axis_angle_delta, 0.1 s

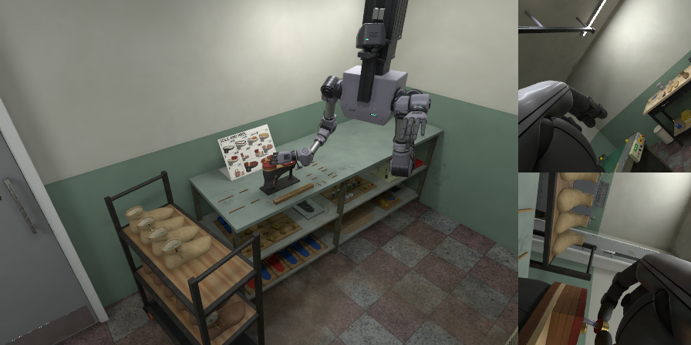R 324 -454 228, 8 -95 -31, 97 1 23, 2, tips 15 32 109, 22 55 110, 5 44 64, -12 42 57, -28 39 52. L 513 339 673, 63 20 -75, -77 -1 -64, 96, tips 15 12 123, 26 -105 124, 5 -106 125, -16 -106 122, -40 -102 103. Base. Camera 1676 587 1232, -65 -54 -54, -63 78 -3

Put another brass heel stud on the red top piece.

right position: 0.0 0.0 -0.1; gripper: 0.0; thumb: 0.1 0.4 -0.1; index: 0.0 -0.4 -0.2; middle: 0.0 0.0 0.0; ring: 0.0 0.0 0.0; little: 0.0 -0.1 0.1
base: 0.0 0.0 0.0
